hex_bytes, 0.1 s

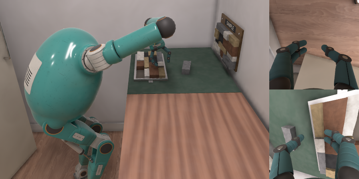R 143 605 1420, 28 96 -3, -95 28 11, 55, tips 0 -37 145, 12 35 146, -12 36 147. L -655 1236 1580, -6 100 5, -2 5 -100, 40, tips 0 29 146, 12 -28 147, -12 -28 147. Base. Camera 1484, -2 49 87, 100 3 0

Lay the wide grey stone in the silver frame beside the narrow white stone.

79471684177780F8378E6800800800800800800800800800800800800800800800AE3800800800800800800800800800800800800
